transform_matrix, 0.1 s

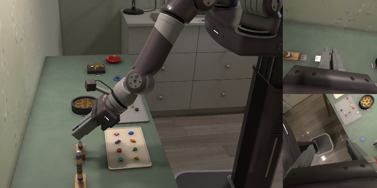R 281 -45 291, 6 43 -90, 98 -21 -4, 94. L 609 423 81, 74 1 -68, 2 -100 0, 10. Base. Camera 504 1166 582, -8 -89 -46, -100 7 3
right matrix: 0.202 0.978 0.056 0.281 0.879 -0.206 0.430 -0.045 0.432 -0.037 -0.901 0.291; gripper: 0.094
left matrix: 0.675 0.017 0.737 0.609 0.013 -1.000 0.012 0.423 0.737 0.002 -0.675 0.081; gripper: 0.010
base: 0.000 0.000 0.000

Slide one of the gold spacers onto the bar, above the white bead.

right matrix: 0.201 0.978 0.057 0.280 0.879 -0.206 0.431 -0.045 0.433 -0.037 -0.901 0.290
left matrix: 0.674 0.019 0.739 0.608 0.014 -1.000 0.014 0.423 0.739 0.001 -0.674 0.067; gripper: 0.000
